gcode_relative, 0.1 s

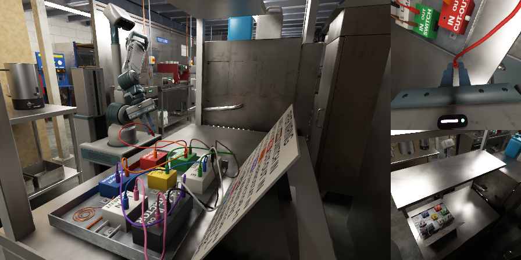R 367 -157 114, 47 -4 -88, -80 -44 -40, 11. Base. Camera 865 -839 356, -39 88 -28, 91 41 1

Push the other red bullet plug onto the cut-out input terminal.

G91 G1 X7.6 Y-10.2 Z2.0 A-3.7 B0.5 C1.5 S0.3
